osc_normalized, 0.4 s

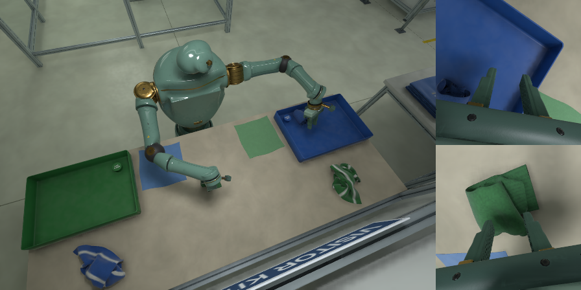R 564 -62 73, -21 3 -98, 97 -13 -21, 44. L 478 585 174, 40 13 -91, 33 -94 1, 36. Base. Camera 857 -163 1094, -42 19 -89, 34 94 4

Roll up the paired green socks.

[-0.122, 0.005, 0.186, -0.029, -0.290, 0.031, 0.06, 0.000, 0.000, 0.000, 0.000, 0.000, 0.000, 0.34, 0.000, 0.000, 0.000]
